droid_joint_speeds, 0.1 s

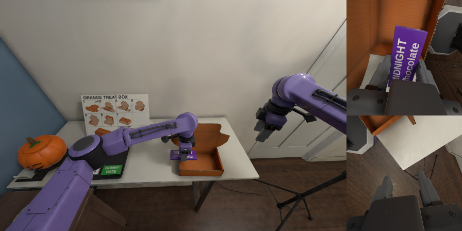R joints 139 74 58 106 -29 -126 8, 450 -379 270, 0 0 -100, 91 -41 0, 50. L joints 85 7 95 85 -56 -117 23, 459 -67 125, -1 1 -100, -100 6 1, 49. Torso joints 742. Base. Camera 135 -4 647, 76 -3 -64, -4 -100 0

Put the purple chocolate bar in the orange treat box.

[0.00, -0.02, 0.00, -0.01, 0.01, 0.00, 0.01, 0.47, -0.38, -0.45, -0.20, -0.61, -0.57, 0.45, -0.37, 0.54, -0.002, 0.000, 0.000, 0.00]
